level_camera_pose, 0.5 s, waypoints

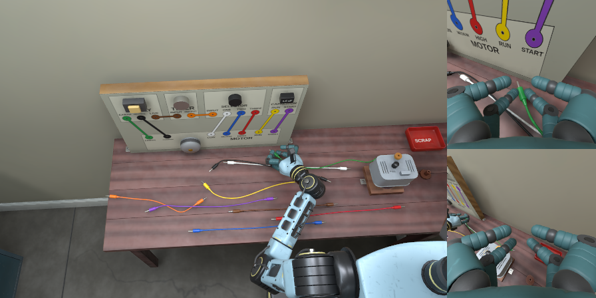R 709 857 524, -49 42 76, 84 0 54, 25, tips 19 -21 109, 19 21 110, -19 17 131, -19 -17 131. L 193 1129 575, -42 43 80, 88 0 47, 25, tips 19 20 109, 19 -21 109, -19 -12 133, -19 12 134. Base. Camera 1996, 0 89 46, 100 0 0
R677714381451542576584500554025t500500500i500500500m500500500r500500500 L548782394458543580588500547025t500500500i500500500m500500500r500500500 B500500500

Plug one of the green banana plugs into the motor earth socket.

L548782394463543582591500541025t500499499m500515493r500487495
